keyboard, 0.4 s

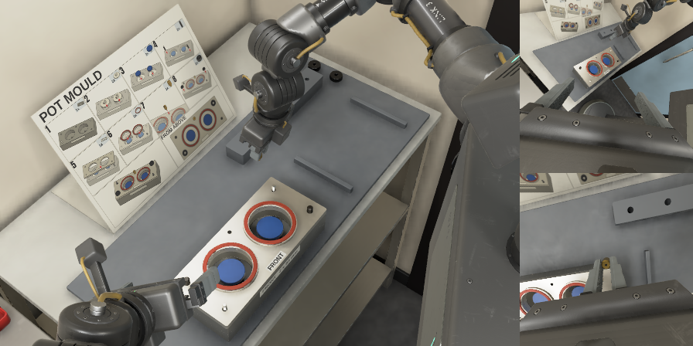R -16 1038 900, -17 98 13, 57 0 82, 14. L -128 767 438, 23 66 72, 95 -32 0, 110. Base. Camera 2001, -1 78 63, 100 1 0

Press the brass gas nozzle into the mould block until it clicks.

R> a33 s90 q9 x14
